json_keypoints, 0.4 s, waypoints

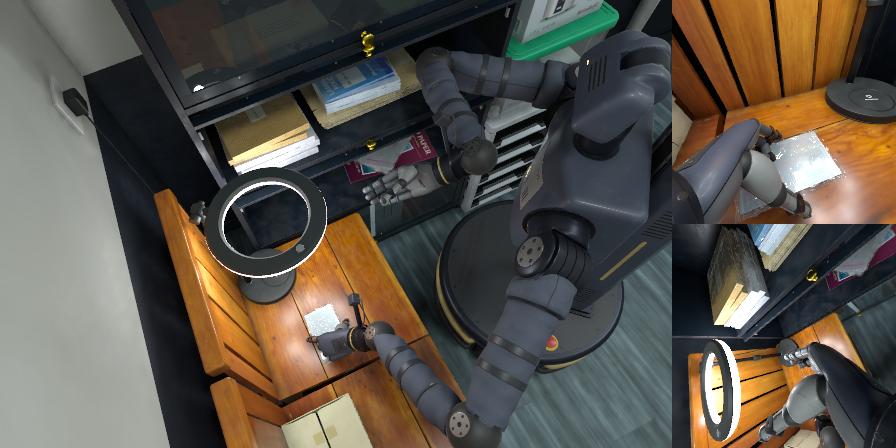R 429 161 740, 63 77 -12, 48 -50 -72, 96, tips 15 -12 123, 21 106 124, 4 106 125, -13 107 122, -28 104 102. L 502 388 345, 36 -35 -86, -71 -71 -1, 71, tips 18 13 122, 15 -102 125, 6 -44 75, -10 -40 66, -21 -40 59. Camera 263 646 1552, 24 -42 -87, -93 -35 -9
{"right": {"points": [353.9, 68.3, 754.3, 401.1, 189.9, 781.8, 457.0, 131.7, 698.5], "thumb": [15.0, -12.1, 123.1], "index": [21.1, 105.7, 124.2], "middle": [4.0, 106.4, 125.3], "ring": [-12.5, 106.7, 121.6], "little": [-28.1, 104.4, 102.2]}, "left": {"points": [458.6, 430.3, 448.5, 470.2, 356.1, 344.4, 534.7, 420.5, 345.6], "thumb": [17.9, 13.3, 122.5], "index": [15.3, -101.9, 125.0], "middle": [6.4, -43.9, 74.7], "ring": [-10.1, -39.8, 66.1], "little": [-21.3, -39.5, 59.0]}}

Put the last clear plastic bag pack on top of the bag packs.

{"right": {"points": [354.8, 69.1, 754.1, 402.0, 190.7, 781.4, 457.8, 132.4, 698.0], "thumb": [14.9, -12.0, 123.1], "index": [21.1, 105.6, 124.3], "ring": [-12.6, 106.7, 121.6]}, "left": {"points": [457.1, 428.1, 442.2, 480.0, 366.2, 337.3, 523.2, 409.8, 339.1], "thumb": [15.1, -9.1, 123.9], "index": [15.4, -83.6, 125.0], "middle": [6.4, -43.9, 74.8], "ring": [-10.2, -39.8, 66.1], "little": [-21.0, -39.5, 59.0]}}
